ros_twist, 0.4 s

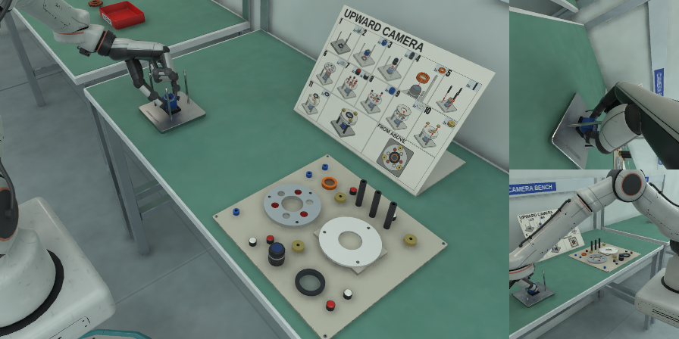R 593 361 45, 8 -57 -82, 99 -6 14, 11, tips 21 43 176, 24 87 178, 10 64 89, -15 61 79, -31 59 72. Camera 101 -565 720, 48 56 -68, 76 -65 0

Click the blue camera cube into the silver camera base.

twist: {linear: {x: 0.000, y: -0.006, z: 0.004}, angular: {x: -0.30, y: 0.02, z: -0.02}}
gripper: {position: 0.000}
thumb: {thumb_x: 0.003, thumb_y: 0.001, thumb_z: -0.001}
index: {index_x: -0.002, index_y: 0.004, index_z: 0.002}
middle: {middle_x: 0.000, middle_y: 0.000, middle_z: 0.000}
ring: {ring_x: 0.000, ring_y: 0.000, ring_z: 0.000}
little: {little_x: 0.000, little_y: 0.000, little_z: 0.000}
